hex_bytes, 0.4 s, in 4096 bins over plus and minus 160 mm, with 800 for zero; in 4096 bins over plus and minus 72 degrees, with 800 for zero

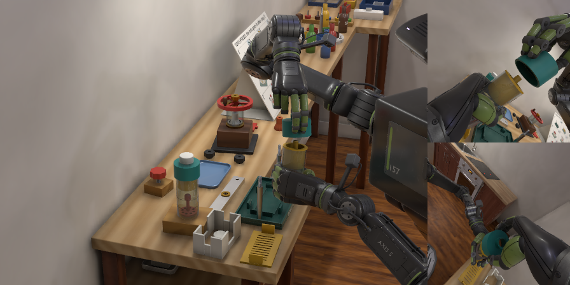R 180 644 1463, 3 99 -14, 2 -14 -99, 56, tips 16 11 125, 24 82 125, 6 83 125, -10 42 56, -22 42 51. L 161 762 1481, -17 8 98, 98 16 15, 10, tips 14 -25 122, 17 -55 122, 5 -45 120, -13 -48 120, -29 -62 109. Base. Camera 978, 0 43 90, 100 1 0

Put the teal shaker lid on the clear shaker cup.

7CA7E28DA7EC81A83D9188008008008008008008008008008008008008008008007FF7FD806800800800FFF800800800800800800800800800800800800800800800800800800
